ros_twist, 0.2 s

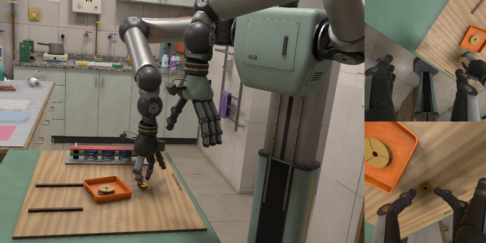R 492 -159 47, 0 -1 -100, -91 -42 1, 37, tips 0 -28 145, 23 102 130, 0 26 146, -23 101 131. L 541 64 262, 0 0 -100, 0 -100 0, 126, tips 0 76 145, 23 -74 147, 0 -74 147, -23 -74 147. Base. Camera 1247 709 527, -70 -67 -24, -71 70 9

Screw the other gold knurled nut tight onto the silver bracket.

right_twist: {linear: {x: -0.010, y: -0.002, z: -0.066}, angular: {x: 0.00, y: 0.00, z: 0.00}}
right_gripper: {position: 0.032}
right_thumb: {thumb_x: 0.000, thumb_y: 0.021, thumb_z: 0.000}
right_index: {index_x: 0.000, index_y: 0.000, index_z: 0.000}
right_middle: {middle_x: 0.000, middle_y: -0.022, middle_z: 0.000}
right_ring: {ring_x: 0.000, ring_y: 0.000, ring_z: 0.000}
left_twist: {linear: {x: 0.001, y: 0.002, z: -0.001}, angular: {x: 0.00, y: 0.00, z: 0.00}}
left_gripper: {position: 0.126}
left_thumb: {thumb_x: 0.000, thumb_y: 0.000, thumb_z: 0.000}
left_index: {index_x: 0.000, index_y: 0.000, index_z: 0.000}
left_middle: {middle_x: 0.000, middle_y: 0.000, middle_z: 0.000}
left_ring: {ring_x: 0.000, ring_y: 0.000, ring_z: 0.000}
cmd_vel: {linear: {x: 0.000, y: 0.000}, angular: {z: 0.00}}
